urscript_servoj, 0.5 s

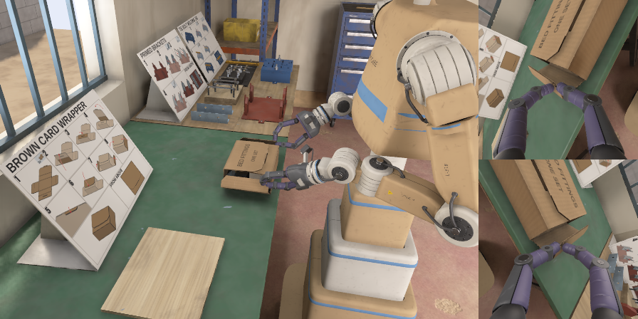R joints -13 23 -58 127 48 -41 32, 323 -120 61, 78 27 -56, 61 -48 63, 2, tips 0 -4 145, 0 14 143. L joints -27 13 -33 128 18 -40 32, 327 126 60, 77 -30 -56, -63 -46 -63, 2, tips 0 4 145, 0 -14 144. Torso joints 537. Base. Camera 259 987 664, 15 -84 -52, -98 -19 2
servoj([-0.2255, 0.4051, -1.0116, 2.2151, 0.8295, -0.7230, 0.5541]) # right
rq_move(251) # right
set_thumb([0.000, -0.004, 0.145]) # right
set_index([0.000, 0.014, 0.143]) # right
servoj([-0.4626, 0.2246, -0.5738, 2.2299, 0.3185, -0.7036, 0.5653]) # left
rq_move(251) # left
set_thumb([0.000, 0.004, 0.145]) # left
set_index([0.000, -0.014, 0.144]) # left
set_torso([0.537])
set_base([0.000, 0.000, 0.0000])

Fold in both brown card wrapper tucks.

servoj([-0.2139, 0.4045, -1.0455, 2.1742, 0.8482, -0.6843, 0.2683]) # right
rq_move(255) # right
set_thumb([0.000, 0.028, 0.120]) # right
set_index([0.000, -0.021, 0.122]) # right
servoj([-0.4481, 0.2358, -0.6108, 2.1986, 0.3594, -0.6805, 0.2600]) # left
rq_move(255) # left
set_thumb([0.000, -0.029, 0.119]) # left
set_index([0.000, 0.021, 0.123]) # left
set_base([0.000, 0.000, -0.0001])
